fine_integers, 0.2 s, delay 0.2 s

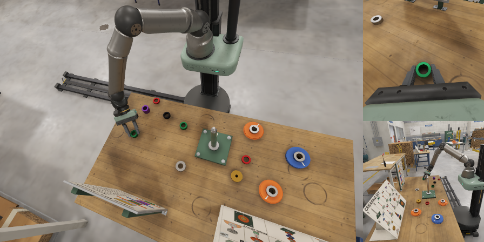R 601 -211 797, 57 42 -70, 59 -81 0, 38. Base. Camera 801 280 1632, -36 -28 -89, -33 93 -16
60069,-21115,79743,-25679,-8315,-10674,3820,0,0,0

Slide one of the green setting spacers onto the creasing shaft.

60019,-20467,82643,-25692,-8323,-10680,45,1,-15,0
